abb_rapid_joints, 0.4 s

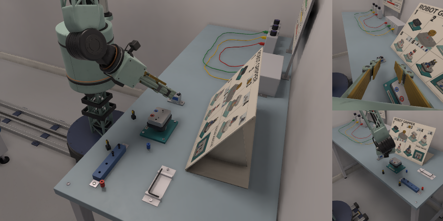R joints 50 44 116 60 56 22, 610 -318 121, 42 62 -66, 83 -56 1, 56. Torso joints 159. Camera 929 -1038 629, -31 73 -61, 91 41 2
MoveAbsJ [50.3,44.1,116.3,59.9,56.5,22.1], vmax, fine, tool0;
g_MoveTo 55.7;
Set_torso [158.9];

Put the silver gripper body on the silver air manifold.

MoveAbsJ [41.4,47.7,105.2,38.8,64.6,23.5], vmax, fine, tool0;
